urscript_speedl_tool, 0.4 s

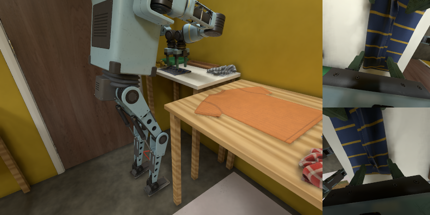R 130 284 1235, 0 100 0, 85 0 52, 61. L 69 283 1339, -1 100 -1, -85 -1 -52, 64. Base. Camera 1127, -3 44 90, 100 6 0

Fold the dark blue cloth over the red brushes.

speedl(in_tool([0.001, -0.007, 0.019, 0.00, 0.00, 0.00]), a=5) # right
rq_move(128) # right
speedl(in_tool([0.000, 0.012, 0.019, 0.00, 0.00, 0.00]), a=5) # left
rq_move(121) # left
set_base([0.000, 0.000, 0.000])
